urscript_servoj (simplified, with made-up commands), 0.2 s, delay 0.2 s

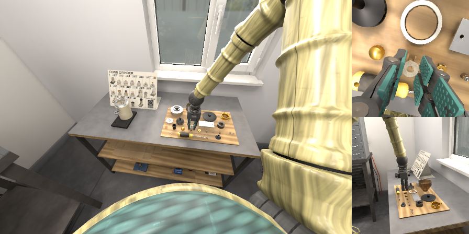R joints 139 19 7 122 -49 -25 62, 615 -265 58, 1 1 -100, -39 -92 -1, 23. Torso joints 614. Camera 129 -22 666, 69 -18 -70, -26 -97 0
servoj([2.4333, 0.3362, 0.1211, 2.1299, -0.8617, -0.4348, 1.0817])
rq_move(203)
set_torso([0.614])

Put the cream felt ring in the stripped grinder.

servoj([2.4417, 0.3419, 0.1242, 2.1308, -0.8585, -0.4468, 1.0776])
rq_move(212)
